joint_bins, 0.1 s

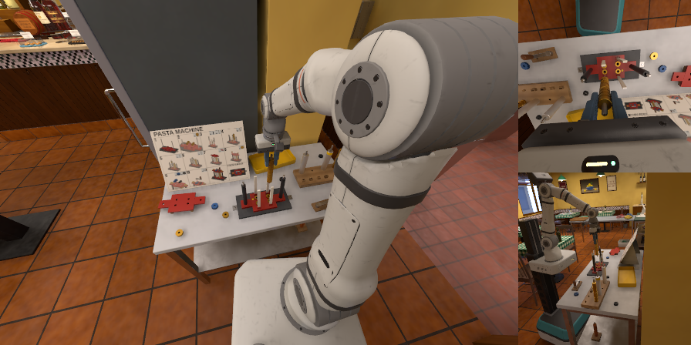R joints -12 7 117 0 57 1, 463 83 258, 0 0 -100, -17 98 0, 22. Torso joints 532. Base. Camera 2 147 721, 66 -3 -75, -4 -100 0

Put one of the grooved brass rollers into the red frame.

128 133 133 128 119 128 32 128 128 128 128
